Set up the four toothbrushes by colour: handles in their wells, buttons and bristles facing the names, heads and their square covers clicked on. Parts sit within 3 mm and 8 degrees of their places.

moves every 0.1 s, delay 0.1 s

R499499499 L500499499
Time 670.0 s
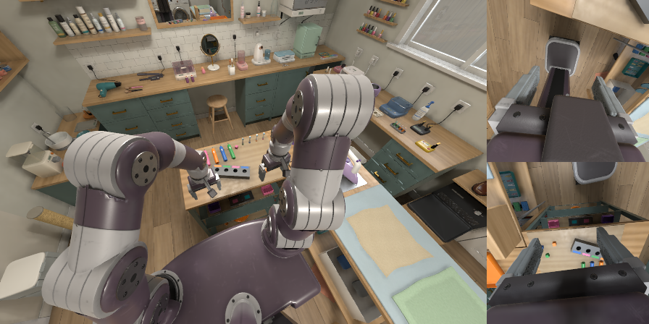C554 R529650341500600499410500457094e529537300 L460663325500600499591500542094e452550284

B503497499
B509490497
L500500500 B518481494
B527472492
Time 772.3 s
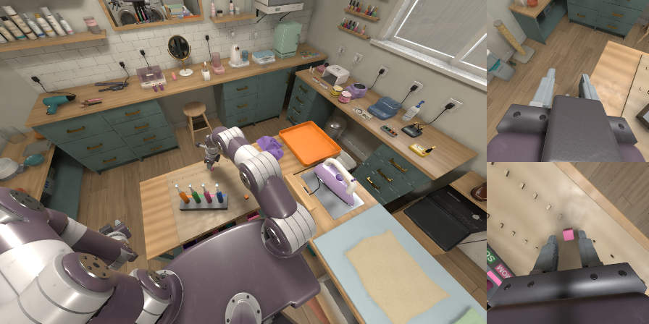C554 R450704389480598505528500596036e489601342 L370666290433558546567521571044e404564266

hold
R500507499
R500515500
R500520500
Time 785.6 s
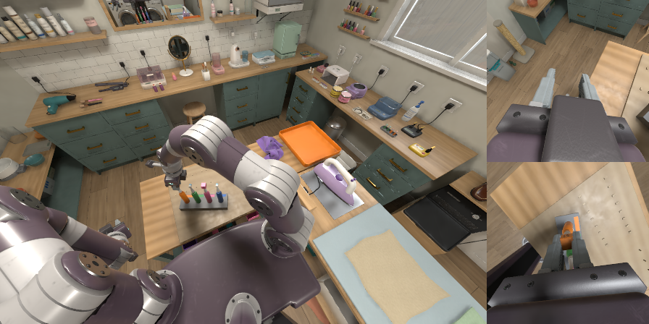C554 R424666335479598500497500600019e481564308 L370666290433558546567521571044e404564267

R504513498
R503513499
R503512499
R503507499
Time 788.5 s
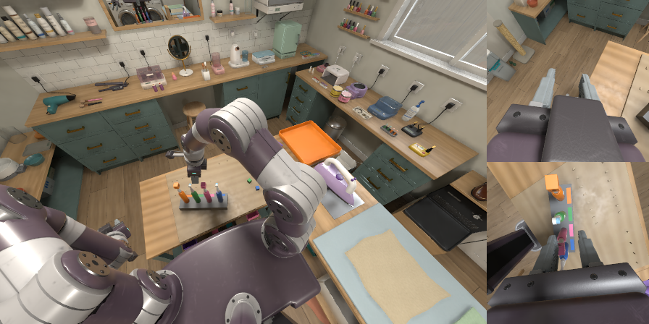C554 R449656341481598499485498599036e498552308 L370665290433558546567521571044e403563267

R552518522502487495500
R549528521502487495500
R549533520502487495500
R548535521502488496500
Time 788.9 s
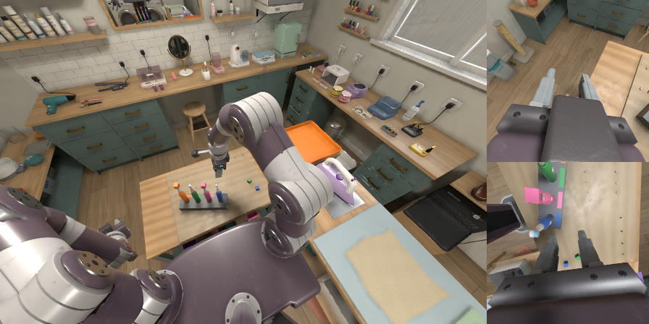C554 R468661350486599498467497594036e505554314 L370665290433558546567521571044e403563267

R548535521502488496500
R548536520502488495500
R548536520502488496500
R546537519502488496500
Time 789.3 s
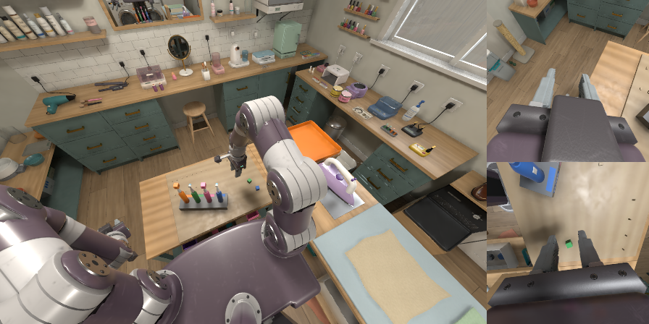C554 R491679360493600498448498585036e510563326 L370665290433558546567521571044e403563267

R537540516503488496500
R527543511503489496500
R515538505502492497500
R506528501501495498500
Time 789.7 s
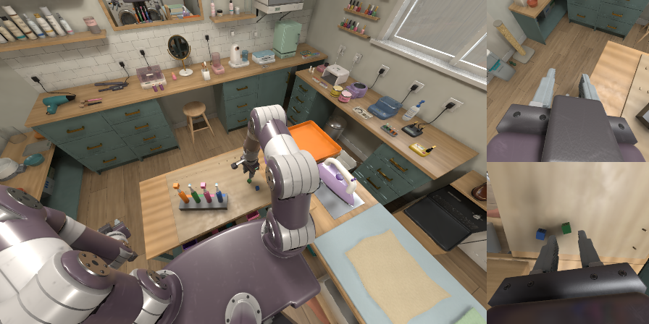C554 R505694367497600499435499576036e515577337 L370665290433558546567521571044e403563267

R501515499501497498500
hold
R501499499501500500500
R501499499
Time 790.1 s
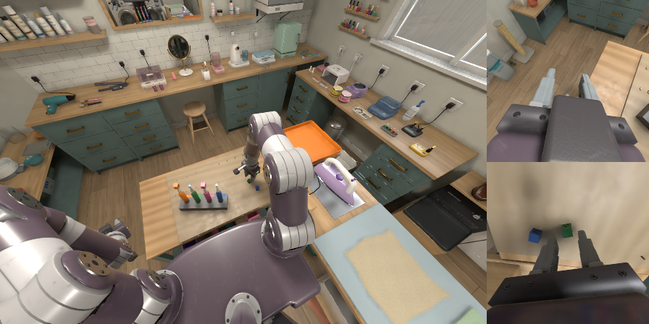C554 R508704368500600500430500571036e515583340 L370665290433558546567521571044e403563267

hold
R500501500
R500507499
R500514498
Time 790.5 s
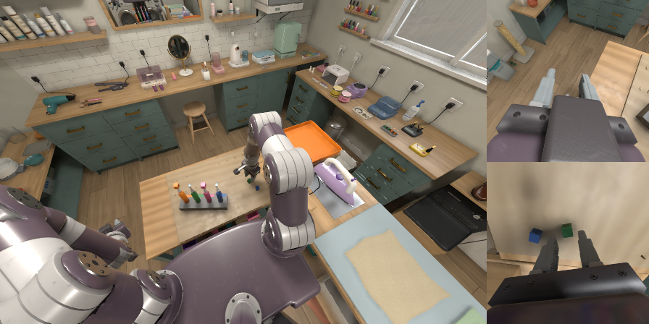C554 R508704368500600500430500572036e515583340 L370665290433558546567521571044e403563267

R500520498
R500522498
R500516499
R500507499500500500477
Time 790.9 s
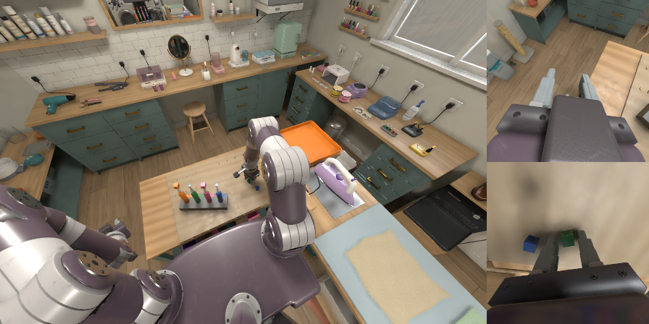C554 R508712367500600500430500572036e514590342 L370665290433558546567521571044e403563267

R500502499
hold
hold
R500500499500500500492
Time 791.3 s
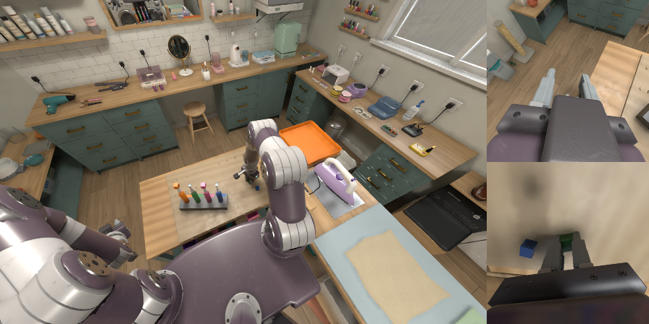C554 R508715367500600500430500572019e514592343 L370665290433558546567521571044e403563267

hold
R500498499
R498490498500501500500
R494479496500502500500
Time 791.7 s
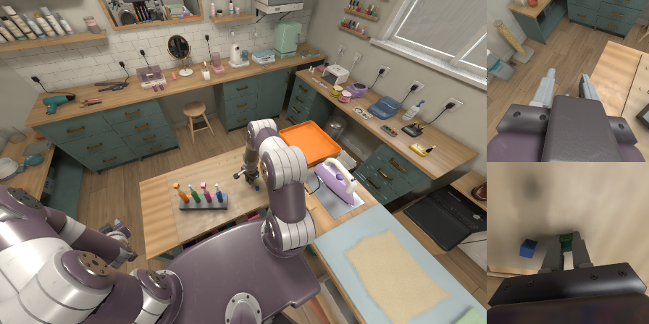C554 R507714367500600500430500571019e514592343 L370665290433558546567521571044e403563267

R482467492500505500500
R470460489500508500500
R462458486500510500500
R458458485499512501500
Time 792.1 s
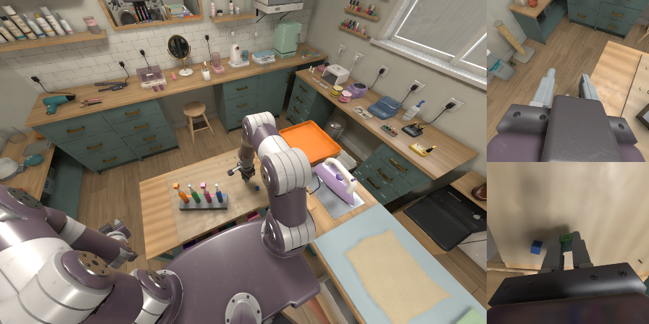C554 R500702365500600501436500577019e509580337 L370665290433558546567522571044e403563267

R457458484499512501500
R457458484499512501500
R456460484499512501500
R454463483499513501500
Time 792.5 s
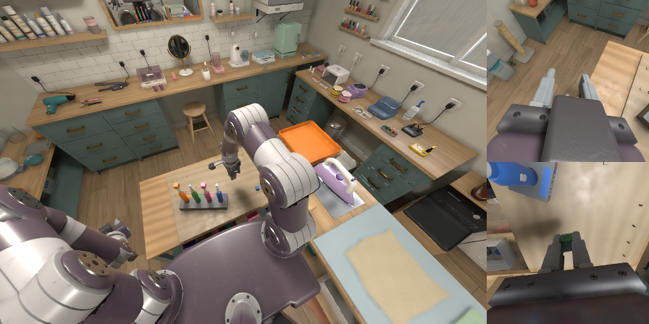C554 R482683358500600501450499587019e501567325 L370665290433558546567521571044e403563267

R451467482499514501500
R449470482499514500500
R448471482499514501500
R449473481499514501500
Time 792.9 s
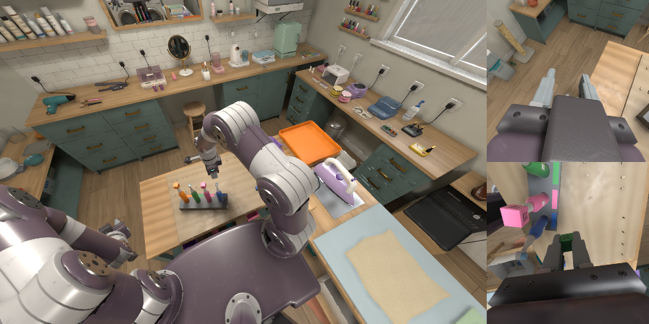C554 R463670352500600501466500594019e493561316 L370665290433558546567521571044e403563267

R455478476499514501500
R464483472500514501500
R479492472500511501500
R492499476499508501500
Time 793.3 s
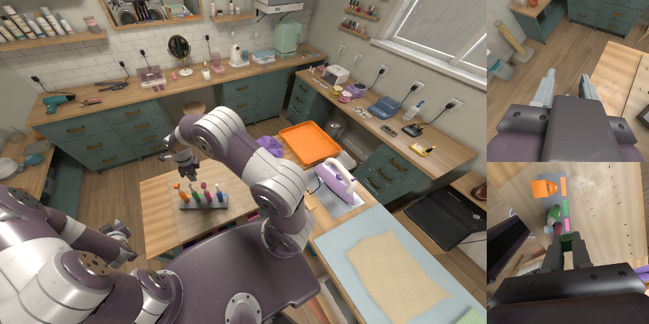C554 R441660341501600500490500599019e486559309 L370665290433558546567521571044e404563267

R500501486
hold
R501500500500500500500
hold
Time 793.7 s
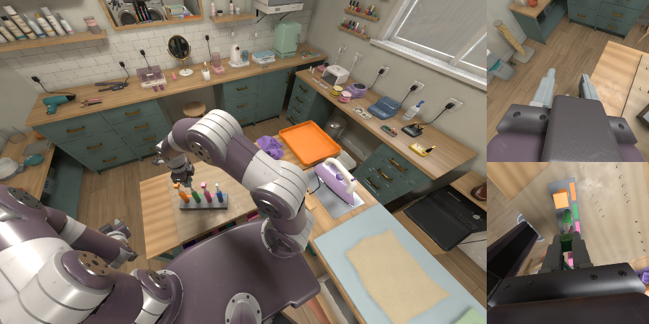C554 R439659335500600500497500600019e485559306 L370665290433558546567521571044e404563267

R501499499
hold
hold
R503499499
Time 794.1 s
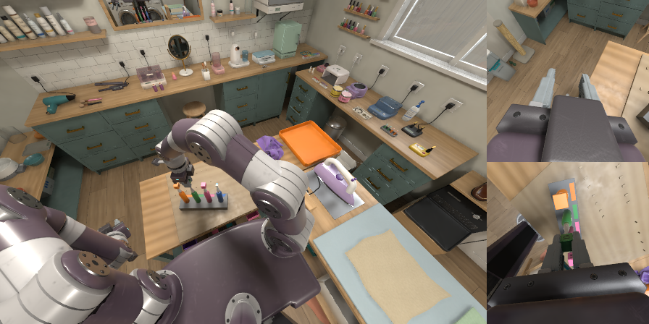C554 R439660335500600500497500600019e485559306 L370665290433558546567521571044e404563267

hold
hold
hold
R502500499
R502502499
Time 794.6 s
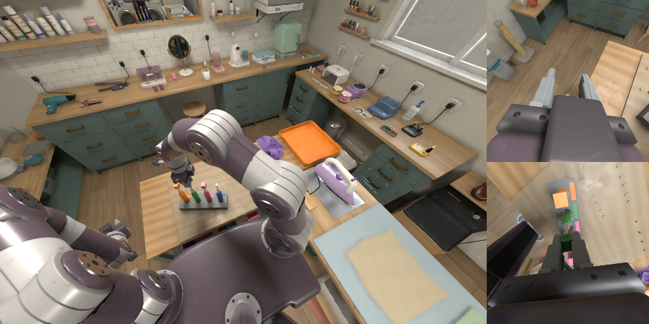C554 R439660335500600500497500600019e485559306 L370665290433558546567521571044e404563267

R502504500
R502507500
R502510500
R501512500
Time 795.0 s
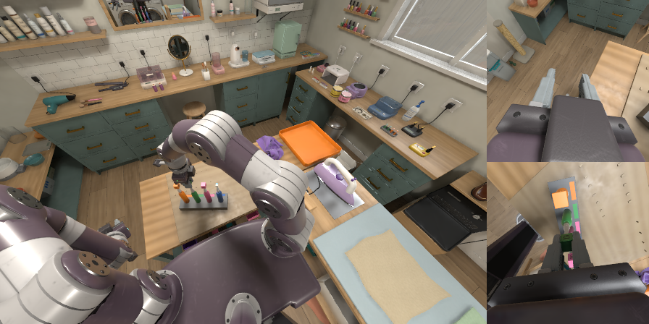C554 R439662335500600500497500600019e485560307 L370665290433558546567521571044e404563267

R501514499
R502515499
R502512499
R502512499
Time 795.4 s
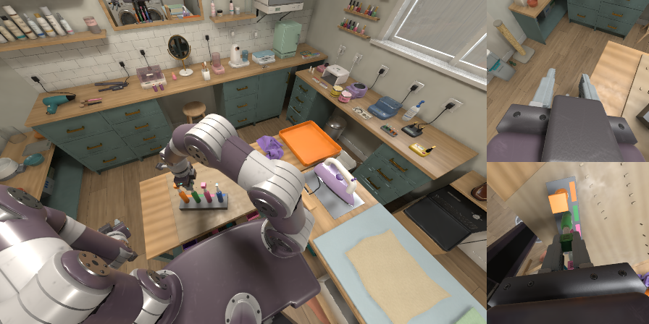C554 R439667335500600500497500600019e483562308 L370665290433558546567521571044e404563267

R502513499
R503512500
R503507500
R503501499
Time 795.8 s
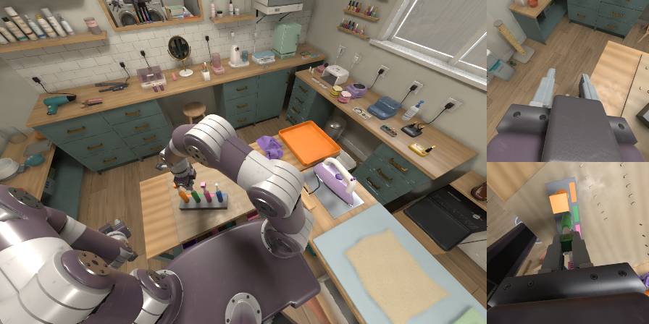C554 R438667336499600501497499600019e482563309 L370665290433557546567521571044e403563268

R502494499
R501489500
R501490499
R502495499
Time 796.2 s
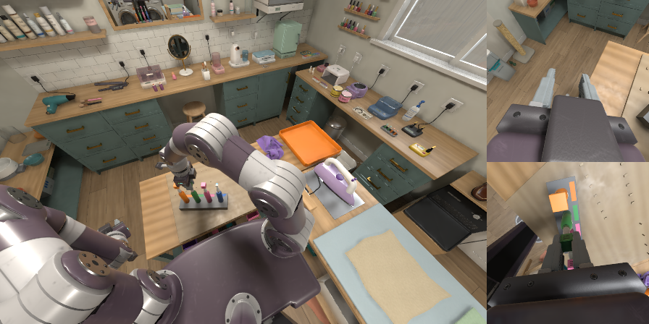C554 R439665335500600500497500600019e484561307 L370665290433558546567521571044e404563267

R502498499
hold
hold
hold
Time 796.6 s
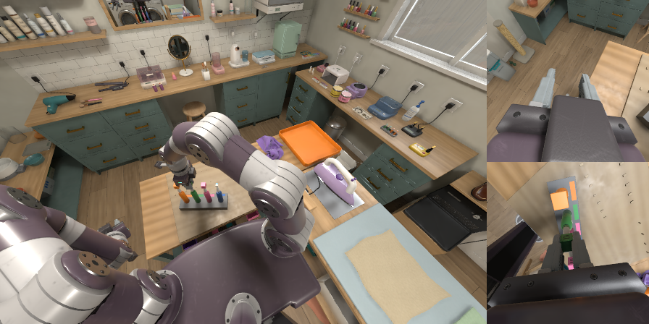C554 R439664335500600500497500600019e484561307 L370665290433558546567521571044e404563267

hold
R502501499
R501504500
R501506500
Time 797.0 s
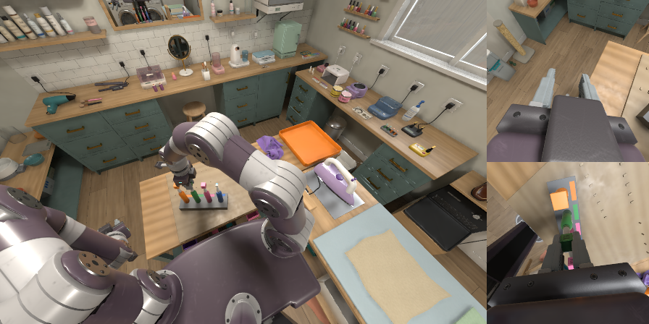C554 R439665335500600500497500600019e484561307 L370665290433558546567521571044e404563267

R501505500
R502503499
R502501499500500500517
hold
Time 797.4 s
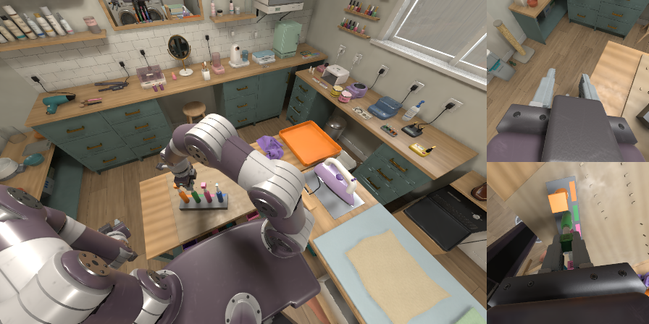C554 R439667335500600500497500600019e483562308 L370665290433558546567521571044e404563267

hold
hold
R503498500
R511492500
R521484500
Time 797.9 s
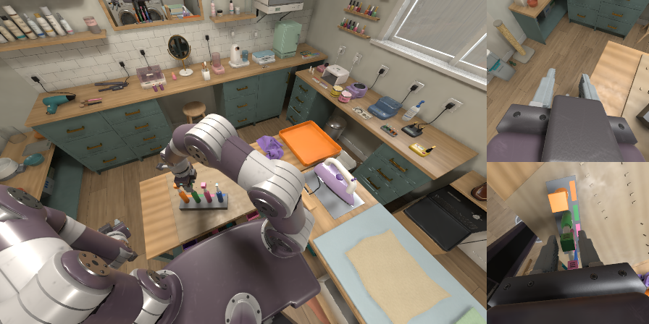C554 R440667335500600500497500600036e483562308 L370665290433558546567521571044e404563267

R537478503500499501500
R551476507500498502500
R559481512500497503500
R561490516499496503500
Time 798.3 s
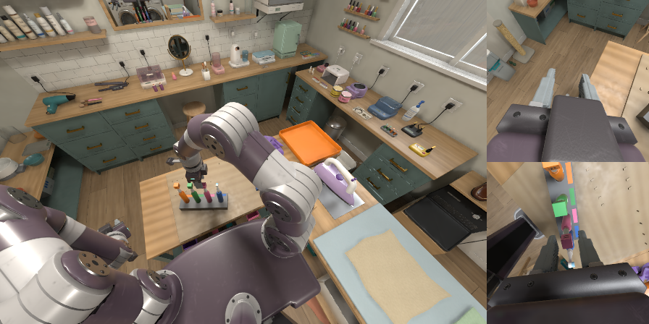C554 R451660336499600500496500600036e496553306 L371665290433558546567521571044e404563267

R560503517499495503500
R557515517500495503500
R554527516500496503500
R552535515500496502500
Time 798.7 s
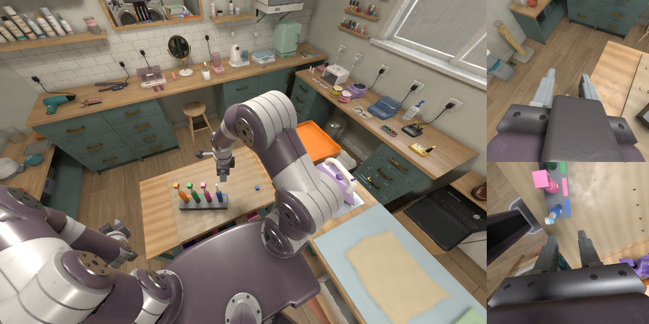C554 R479659344491600498489501599036e509549308 L370665290433558546567521571044e403563267

R551539515500496502500
R551540515500496503500
R552540515500496503500
R551540514501496503500
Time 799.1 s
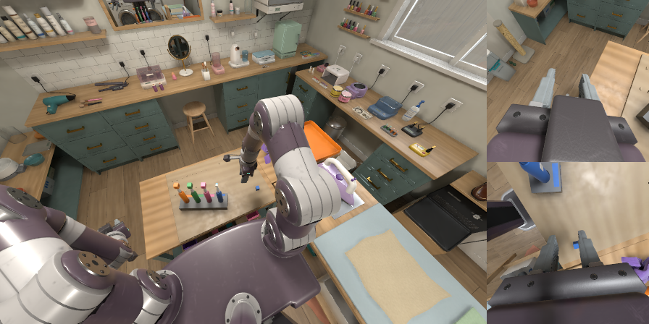C554 R501676351486599496483501598036e518558320 L370665290433558546567521571044e403563267

R542544511501496502500
R530547507500497502500
R516541503500498501500
R506530500501498501500
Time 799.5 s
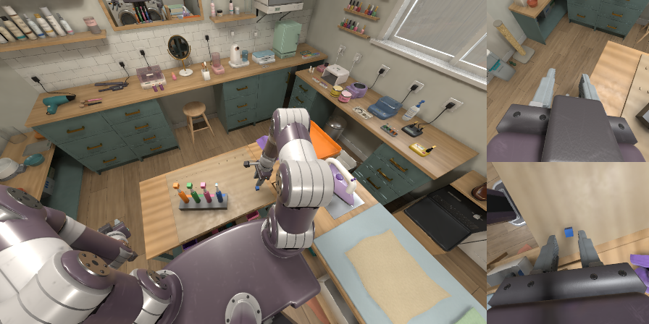C554 R517692355481598495477501597036e529574331 L370665290433558546567521571044e403563267

R502516499
hold
hold
hold
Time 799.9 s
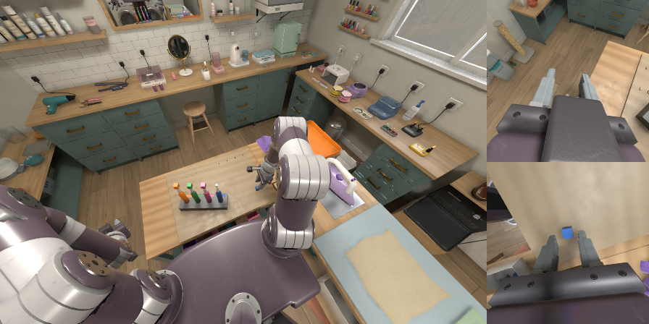C554 R520703356480598494475500597036e531582334 L370665290433558546567521571044e403563267

hold
hold
R499500500
R498500500
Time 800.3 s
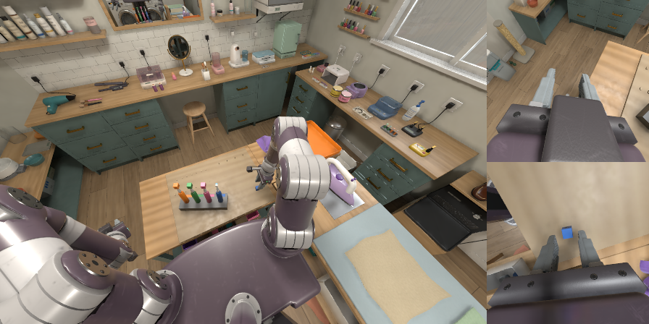C554 R520703356480598495475500597036e531582334 L370665290433558546567522571044e403563267

hold
hold
hold
R500506498
R500514497
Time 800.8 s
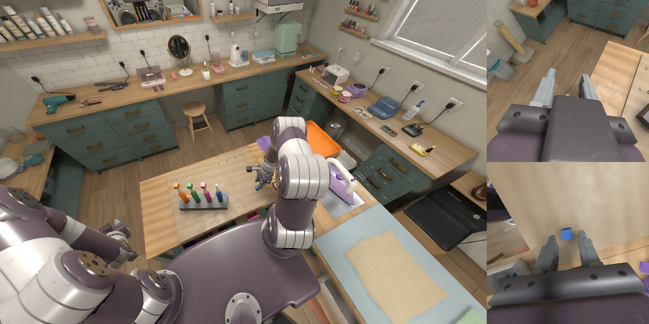C554 R519703356480598495475500597036e530582334 L370665290433558546567521571044e403563267

R500520497500501500500
R499521497
R500515498
R501508499501500500477
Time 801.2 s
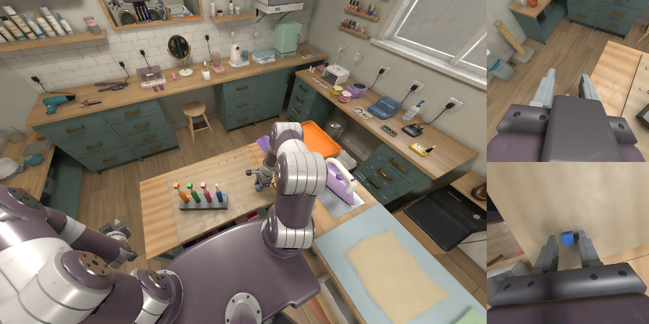C554 R519711355480598495476501597036e530589336 L370665290433558546567521571044e403563267

hold
hold
R500499499
hold
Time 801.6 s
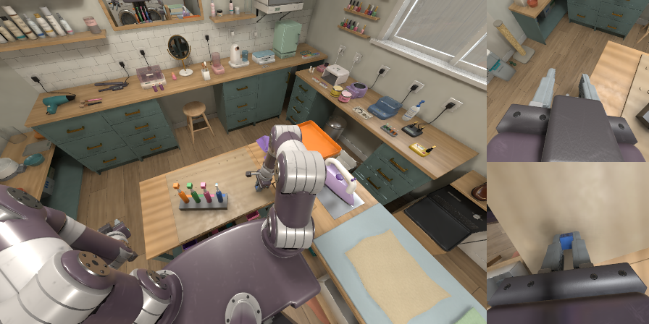C554 R519714355480598495476500597019e530591336 L370665290433558546567521571044e403563267

R500499499500500500492
R500498499
R498490498
R494479497500501500500e496484487 Le499500500
R484468493500502500500 Le502500499
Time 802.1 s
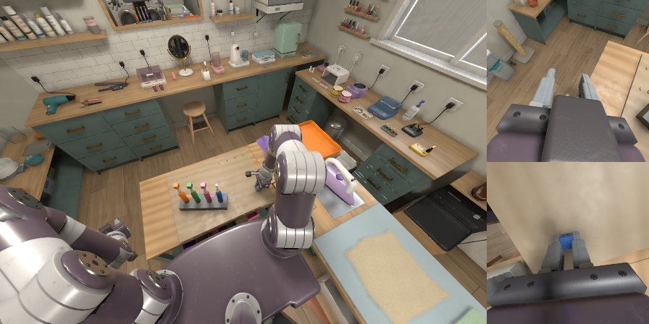C554 R519713355480598495476500597019e530590335 L370665290433558546567522571044e403563267

R474460488500503500500
R467457485499504500500
R463458485499504501500
R461459484499504501500
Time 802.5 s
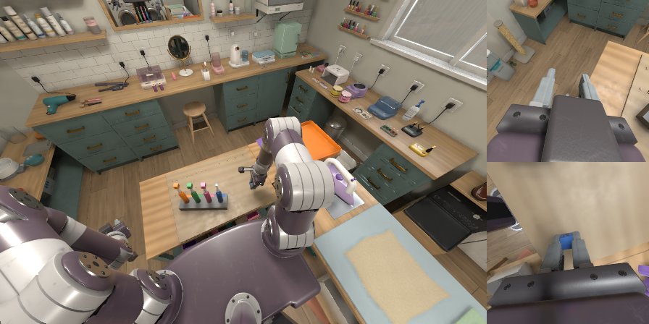C554 R508696351481598497481499598019e523575327 L370665290433558546567522571044e404563267

R461458484499504501500
R462458484499504501500
R462458484499505501500
R461458484499505501500
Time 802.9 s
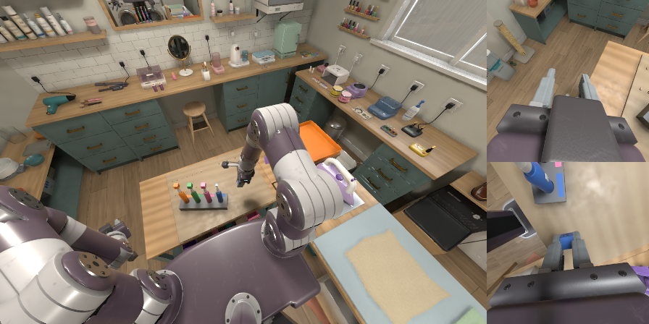C554 R492678345481598498487499599019e515560316 L370665290433558546567522571044e404563267

R462459484499504501500
R464464484499504501500
R468472487499504501500
R479487491
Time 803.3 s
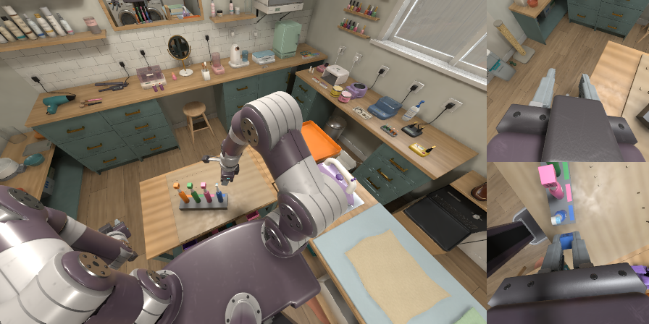C554 R475661338480598500494499600019e510548305 L370665290433558546567521571044e404563267

R489500495499501501500
R496503498
hold
hold
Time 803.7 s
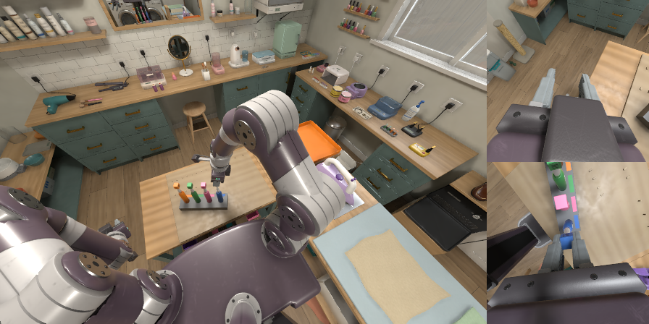C554 R469659336480598499497500600019e508547304 L370665290433558546567521571044e404563267

hold
hold
hold
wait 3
R502501499
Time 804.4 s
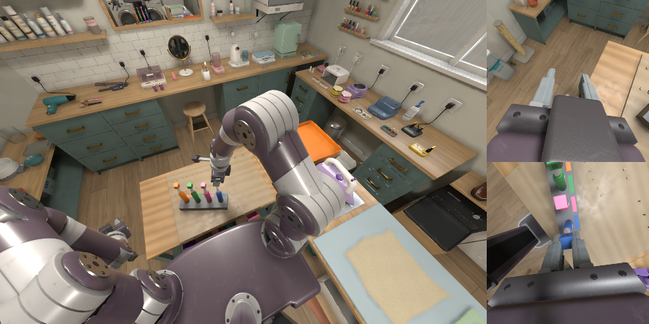C554 R469659336480598499497500600019e508547304 L370665290433558546567521571044e404563267

R502503498
R502505498500500501500
R501507499
R501510499
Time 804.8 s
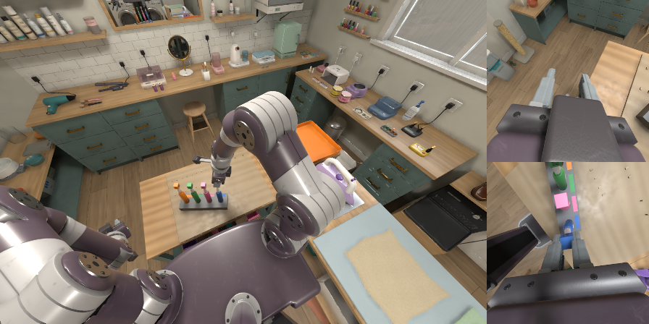C554 R469661335479598499497500600019e508548304 L370665290433558546567521571044e404563267

R501513499
R501514500
R501515500
R501512499
